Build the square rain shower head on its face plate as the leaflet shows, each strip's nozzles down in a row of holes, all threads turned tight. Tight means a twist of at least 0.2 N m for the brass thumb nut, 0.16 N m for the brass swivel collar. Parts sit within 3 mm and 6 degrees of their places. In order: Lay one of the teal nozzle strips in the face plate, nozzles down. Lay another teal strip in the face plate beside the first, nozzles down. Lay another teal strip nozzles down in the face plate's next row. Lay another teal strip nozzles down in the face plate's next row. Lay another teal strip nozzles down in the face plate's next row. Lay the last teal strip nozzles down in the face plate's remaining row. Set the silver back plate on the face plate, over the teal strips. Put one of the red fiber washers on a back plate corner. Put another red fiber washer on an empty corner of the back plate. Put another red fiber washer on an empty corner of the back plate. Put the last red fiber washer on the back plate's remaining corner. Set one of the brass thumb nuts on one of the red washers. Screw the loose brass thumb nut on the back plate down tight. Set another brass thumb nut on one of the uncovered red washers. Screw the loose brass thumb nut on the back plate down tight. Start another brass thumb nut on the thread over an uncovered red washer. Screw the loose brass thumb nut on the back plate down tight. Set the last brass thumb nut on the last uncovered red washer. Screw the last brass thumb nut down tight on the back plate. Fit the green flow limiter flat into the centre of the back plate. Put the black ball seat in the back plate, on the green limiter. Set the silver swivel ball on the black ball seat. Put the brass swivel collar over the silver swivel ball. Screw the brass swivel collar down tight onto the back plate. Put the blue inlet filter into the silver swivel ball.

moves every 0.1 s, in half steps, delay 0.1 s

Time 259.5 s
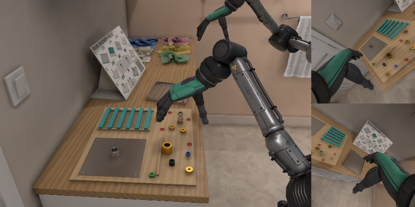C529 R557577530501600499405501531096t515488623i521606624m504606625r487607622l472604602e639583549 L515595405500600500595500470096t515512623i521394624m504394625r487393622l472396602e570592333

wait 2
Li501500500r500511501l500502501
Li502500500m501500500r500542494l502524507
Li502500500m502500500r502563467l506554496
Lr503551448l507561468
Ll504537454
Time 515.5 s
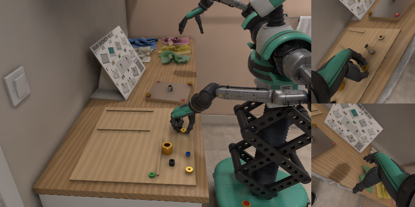C529 R546594628501600500400501510096t515488623i521606624m504606625r487607622l472604602e639576665 L521648465500600500583500444019t515472625i524438626m506438626r490460566l479461560e611582409

Lt501489497i499506498m500504497r500500497l500500498
Lt501486496i499507498m500504497l501500497
Lt501489497i499505498r500500497
Lr500500497l501499497
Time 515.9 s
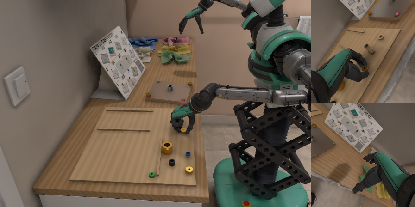C529 R546594627501600500400501510096t515488623i521606624m504606625r487607622l472604602e639576664 L521648465500600500583499444017t515471624i524438625m506438625r490460564l479461557e611582409

Lt501491498r500500497
Lr500500497l500500498
Lm500504499r500500497l500500498
hold
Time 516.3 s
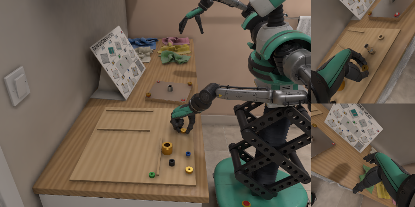C529 R546594627501600500400501510096t515488623i521606624m504606625r487607622l472604602e639576665 L521648465500600500583499444018t515471624i524438625m506438625r490460560l479461555e611582409

L499492502r500499497l500499498
L498478503
L490466513500494500500
L479458527500486500500r500499499l500499499
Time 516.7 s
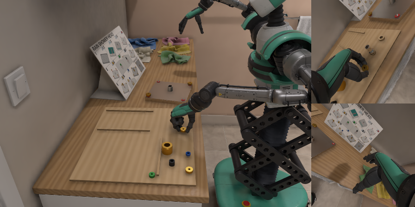C529 R546594627501600500400501510096t515488623i521606624m504606625r487607622l472604602e639576665 L521645466500600500583499445018t515471624i524438625m506438625r490459557l479460552e611582409

L467450543500480500500
L459440557500474500500
L458436566500470500500t500490497r499499499l500499499e420516520
L461436572499468502500
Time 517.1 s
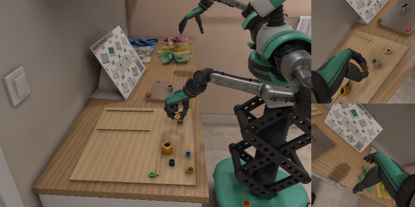C529 R546594627501600500400501510096t515488623i521606624m504606625r487607622l472604602e639576664 L513633476501600500592500460018t515471624i524438625m506438625r490458557l478459552e597586412

L471442583499468502500t500488497i499506499m500505498r500499499
L485458591500470500500t501487496i499507498m500506497
L502478594500470500500t501486496i499508498r500499500
L522502595500470500500e419506557
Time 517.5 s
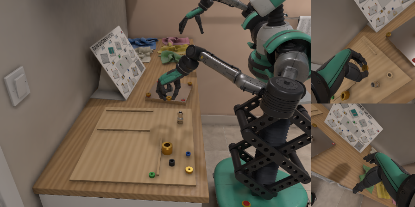C529 R546594627501600500400501510096t515488623i521606624m504606625r487607622l472604602e639576664 L508622495500600500598500482017t515470624i524438625m506438625r490457556l478458551e577589422

L540524589500470500500
L551540578500468500500
L559552566500470500500
L560558555500472500500
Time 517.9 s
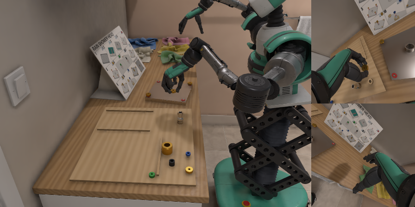C529 R546594628501600500400501510096t515488623i521606624m504606625r487607622l472604602e639576665 L517629513500600500600500506017t515470624i524438625m506438625r490457556l478458551e564593434

L551552543500474500500
L538540530498480499500
L522526518498488499500
L509510508t501489497i499506498m499505498
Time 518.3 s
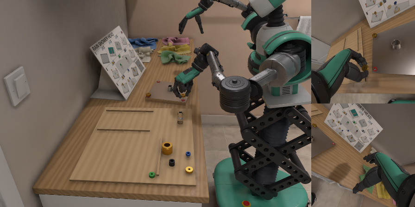C529 R546594628501600500400501510096t515488623i521606624m504606625r487607622l472604602e639576665 L526639522500600500597500523017t515470624i524438625m506438625r490457556l478458551e558598443

Lt501491498i499505499m500504499
hold
hold
Li499506498
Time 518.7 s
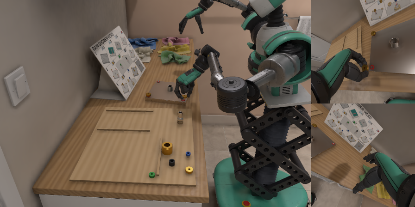C529 R546594627501600500400501510096t515488623i521606624m504606625r487607622l472604602e639576665 L527640522500600499597500524018t515471624i524438626m506438625r490457556l478458551e558599443

hold
hold
L501500503
L499500506
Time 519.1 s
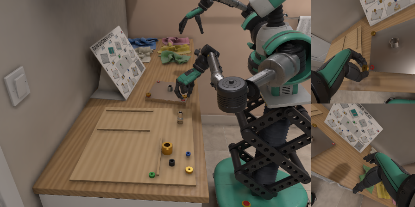C529 R546594628501600500400501510096t515488623i521606624m504606625r487607622l472604602e639576665 L527640522500600499597500524018t515471624i524438626m507438625r490457556l478458551e558599443

L499502509
L499502509
L498502511
L498500511
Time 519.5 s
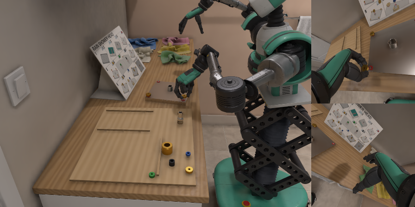C529 R546594628501600500400501510096t515488623i521606624m504606625r487607622l472604602e639576665 L527640524500600499597500524018t515471624i524438626m507438625r490457556l478458551e557599446

L499502509
L498502508
L499506506
L501508503
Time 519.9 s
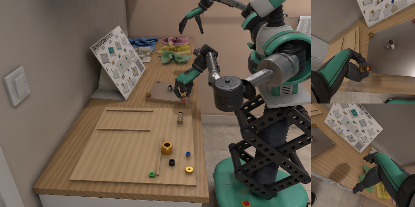C529 R546594628501600500400501510096t515488623i521606624m504606625r487607622l472604602e639576665 L526641526500600499597500524018t515471624i524438626m507438625r490457556l478458551e556600447

L500508500
L500508500
L500510500
L500510500e502496497
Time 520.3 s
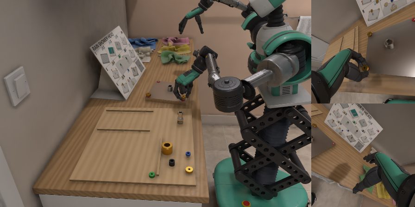C529 R546594627501600500400501510096t515488623i521606624m504606625r487607622l472604602e639576665 L526643526500600499597500524018t515471624i524438626m507438625r490457556l478458551e556601447

L500508500
L500498500t502488497m499505498e500504500
hold
hold
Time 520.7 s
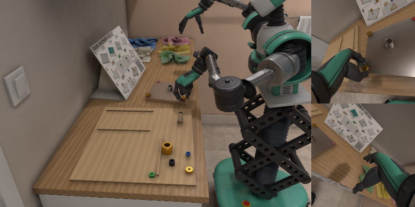C529 R546594628501600500400501510096t515488623i521606624m504606625r487607622l472604602e639576665 L526643526500600499597500524017t515471624i524438625m506438625r490457556l478458551e556601447

hold
hold
hold
L500500500501546498500t501493498i499503499m500503499
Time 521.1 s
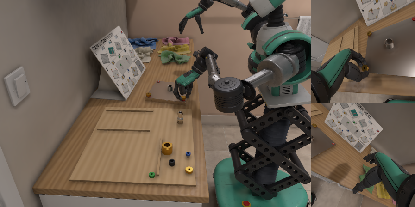C529 R546594627500600500400501510096t515488623i521606624m504606625r487607622l472604602e639576665 L526643526500600499597500524017t515471624i524438625m506439625r490457556l478458551e556601447

L503500499501592498500t500499500i500501500m500501500
L504500498502608501500t499500500i501500500m501500500
L504500498502610501500t499500500i500501500m500501500e558474427
L503500499503604499500m500501500
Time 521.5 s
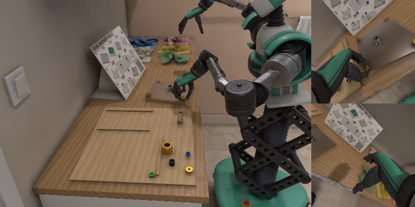C529 R546594627501600500400501510096t515488623i521606624m504606625r487607622l472604602e639576664 L526644526500600499592499461019t515472624i525437626m506438626r490457556l478458551e567596431

L503500499503596499500e528474468
L503500499503592499500
L501500498503592499500i499503499m500502499
L501500498503594499500t500503500i499500499m500498499
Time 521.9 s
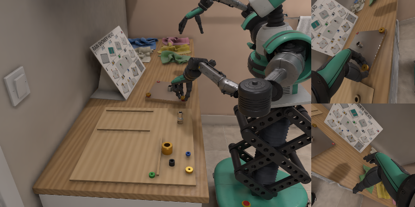C529 R546594628501600500400501510096t515488623i521606624m504606625r487607622l472604602e639576665 L526644526500600499543499410020t515471624i524436626m506437626r490457556l478458551e570593428

L502500497501598498500t500504500i499499499m500496499
L501500498501584498500i500499499
L500500500501510498500t500501500i500500499m500498499
L500500500500434500500t500499500e525484471
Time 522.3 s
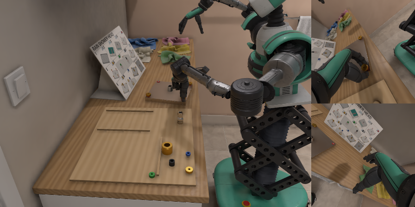C529 R545594628501600500400501510096t515488623i521606624m504606625r487607622l472604602e639576665 L526644526500600500484500401026t515475624i524434625m505434625r490457556l478458551e566596433

L503500499500406500500m500501500
L503498499502406501500m500501501
L502498501500406500500e515516490
L501500503500402500500i500501500e499536509
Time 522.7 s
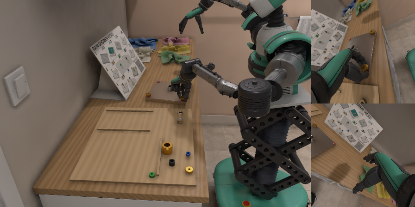C529 R546594627500600500400500510096t515488623i521606624m504606625r487607622l472604602e639576664 L526644526500600499549499413025t515474624i524433625m505434625r490457556l478458551e571594427

L499500502500398500500
L500500500500394500500i500501500
L499500502499390502500t500495500i500499500m501503500r500503510l501503509
L499500502497390501500t501491498i499503499m501504498r500503509l501503508
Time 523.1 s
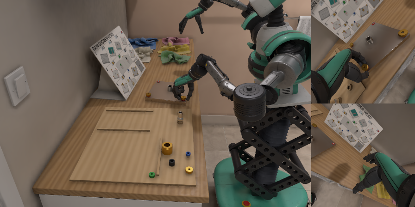C529 R546594627501600500400501510096t515488623i521606624m504606625r487607622l472604602e639576665 L526644526501600501596499472025t515474624i524434625m505434625r490457556l478458551e564601436

L499500502497432501500t502477493i498510497m500511496r500501505l501501505e458516561
L501498503497518501500t504466486i498517495m499515493r500499498l500499498
L501498498498584499500t504471489i499512497m499512495r500500497l501500497
L499498497498608499500t504472489r500500497l501500498e555470424
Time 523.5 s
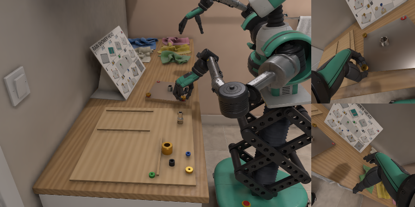C529 R546594628501600499400501510096t515488623i521606624m504606625r487607622l472604602e639576665 L526644526500600500600500492016t514469624i523437624m506439624r490459562l479460556e563601437

L501500498500608500500t503476491i498510497m500510496r500500497l501499498
L500500500502602501500t501481493i498509497m500508497l500500498
L500500500503600499500t501486496i499507498m501506498r500499497l500500498
L498498499503598499500t500489496i499506498m501505498l500500498
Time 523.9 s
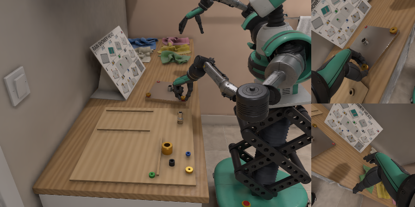C529 R546594628501600500400501510096t515488623i521606624m504606625r487607622l472604602e639576665 L526644526500600499565499424016t515468624i523436625m505438624r490459559l479460554e571597428

L498498499503596499500t500493498i499504499m500504499
L500500500500600500500t500497499i499502499m499502499r500501500l501500500
L500500500500600500500t500499500i500501500m499500500r500501501l500500501
L500498500503536499500t500501500i500499500m500499500e486500515
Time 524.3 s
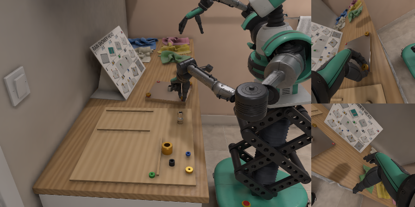C529 R546594628501600500400501510096t515488623i521606624m504606625r487607622l472604602e639576665 L526644526500600499506499400018t515469624i523435625m506437625r490459558l479460552e568598431

L501500498501450498500t500501500i500499500m500499500r500500501
L504500498500408500500t500502500i500498500m500498500
L504498500500404500500i500499500
L502498501500406500500m500499499e514510488
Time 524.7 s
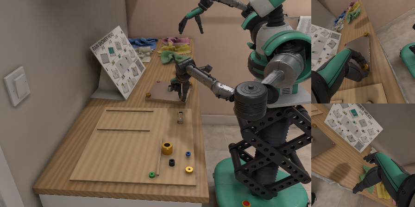C529 R546594627501600500400501510096t515488623i521606624m504606625r487607622l472604602e639576664 L526644526501600499530499405023t515471624i524433625m505434625r490459559l478460553e571596428

L499500502500404500500e504536505
L499500502500398500500i500501500
L499496502499394502500i500502500l500500501
L501498503499390502500t500497500i500503500m501502501r500501507l500501506
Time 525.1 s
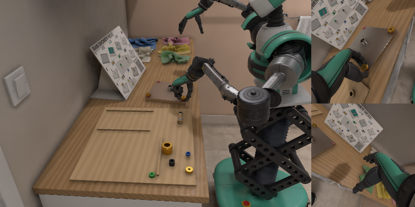C529 R546594627501600500400501510096t515488623i521606624m504606625r487607622l472604602e639576665 L526644526502600500586499449024t515472624i524433625m505434624r490459559l478460553e568603432

L499498502499388502500i500504500m501503501
L499498502499416502500
L499498502497500501500t501491498i499504499m500502499r500499501e495496504
L500500500497574501500t503478493i498509497m500507496r500499498l501499498e533472441
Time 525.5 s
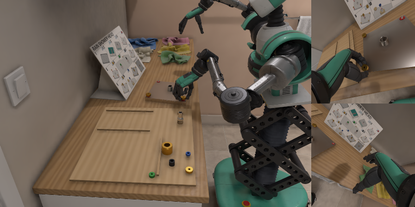C529 R546594628501600500400501510096t515488623i521606624m504606625r487607622l472604602e639576665 L526644526501600501599499510020t514471624i524436625m506436625r490460566l478461559e561607442

L502500497499604502500t504473490i498510496m499509495r500500497
L500498496502608501500t502478492i499508497m500507497r500500497l501499497
L498498499502604501500t500481493i499511497m500508497r500500497l500500498
L497498501502598501500t499483494r500500497l500500498e519470472
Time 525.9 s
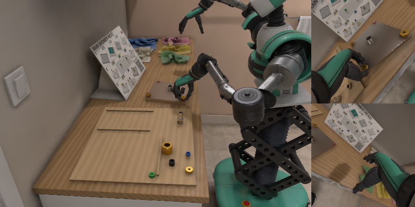C529 R546594627501600500400501510096t515488623i521606624m504606625r487607622l472604602e639576664 L526644526501600499580499440016t517467623i523435625m506436624r490460563l479460556e571602429

L498498499503596499500t499483494r500500497l500500498
L498498499503596499500t499485495i499509497m500507497
L498498499502600501500t500493498i499504499m500504499r500500499
L498498499502606501500t501500500i499500500m500501500r500500502l500500501
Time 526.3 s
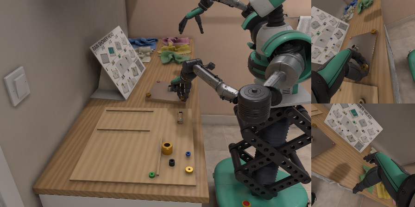C529 R546594628501600500400501510096t515488623i521606624m504606625r487607622l472604602e639576665 L526644526500600499520499402016t516468624i524436625m506436624r491460560l479460554e569600431

L497498501503552499500t501501500i500499500m500499500r500500502
L500500500501464498500t500502500i500499500
L503498499498412499500t499501500i500498500m500498500
L505498499500402500500m500498500
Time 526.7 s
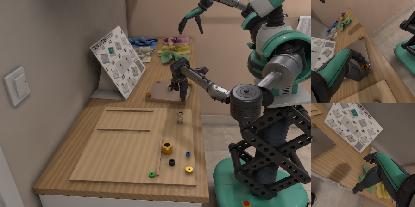C529 R545594628501600500400501510096t515488623i521606624m504606625r487607622l472604602e639576665 L526644526501600499509499400021t517470624i524433626m506434625r491460561l479460555e569600430

L502498501502404501500e519504484
L501500503500400500500m500500499e505532503
L499500502500396500500
L499500502500392500500t500501500i500501500m500501500
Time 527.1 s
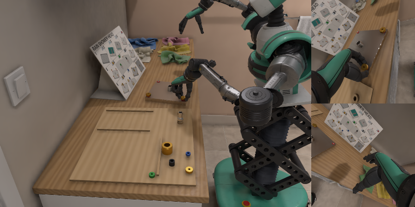C529 R546594627501600500400501510096t515488623i521606624m504606625r487607622l472604602e639576665 L526644526501600500574499433023t516471624i524433626m506433624r491460561l479460555e571604430

L499498502499390502500t499499500i500504500m500502501r499500505l500501504
L501498503497390501500t499501500i500504500m500503501
L501498503497416501500t499499500i500501500m500499501
L499500502497498501500t501490498i499504499m500502499r500499500l501500500
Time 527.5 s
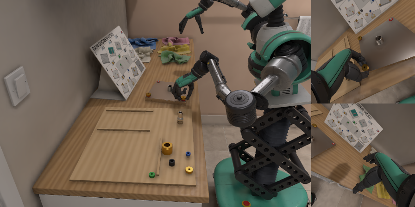C529 R546594627501600500400501510096t515488623i521606624m504606625r487607622l472604602e639576665 L526644526500600502600500506021t515472624i524436626m506435625r490460566l478461559e561611445

L501502498497574501500t502480494i499508497m499506497r500500497l501500497e533472438
L501500494498606499500t503475491i498510496m499510496
L500500496500610500500t501479492m500507497r500500497
L497498498502606501500t499481494i498512497m500509497r500500497l501500498
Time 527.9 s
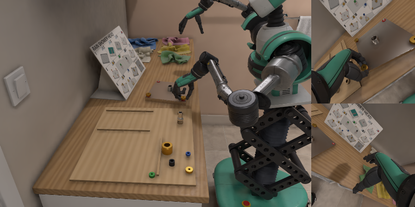C529 R546594627500600500400500510096t515488623i521606624m504606625r487607622l472604602e639576665 L527644526501600500590499457016t517467623i523436625m506436624r490460563l479461557e570605431

L497498498502604501500l501499498e519468472
L497498498502602501500t499481493i499513496r500500497l500499498
L497498498502600501500t499484495i499508497m500507497l500500498
L497500498502604501500t500493498i499503499m500503499r500500499l500501500
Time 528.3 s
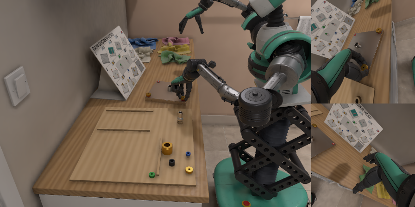C529 R546594628500600500400501510096t515488623i521606624m504606625r487607622l472604602e639576665 L526644526500600499535499406016t517468624i524437625m506436625r490460560l479460554e570601429

L497500498500606500500t500501500i499499500m500499500r500500502l500500501
L496498500501574498500i500499500r500500502
L497498501503532499500t500502500i500499500m500499500l501500501
Lt499502500i500499500m500498500
